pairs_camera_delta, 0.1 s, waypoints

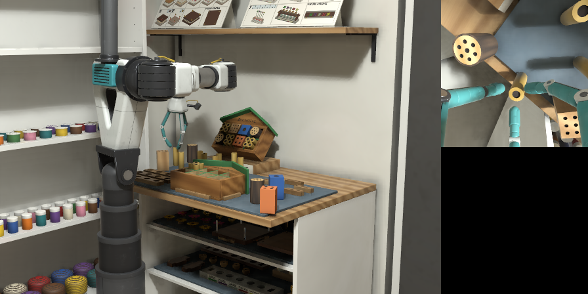R -182 -9 2530, -6 94 33, -54 25 -80, 32, tips 0 -22 200, 19 11 200, -19 11 200. Base. Camera 1370, 0 -98 -18

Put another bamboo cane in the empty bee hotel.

position x=+0 y=+11 z=+1 rotation rx=-0.4 ry=+0.1 rz=-0.2 grip=-11 thumb thumb_x=+0 thumb_y=+6 thumb_z=+0 index index_x=-5 index_y=-3 index_z=+0 middle middle_x=+5 middle_y=-3 middle_z=+0 | base forward=+0 left=+0 turn_left=+0.0
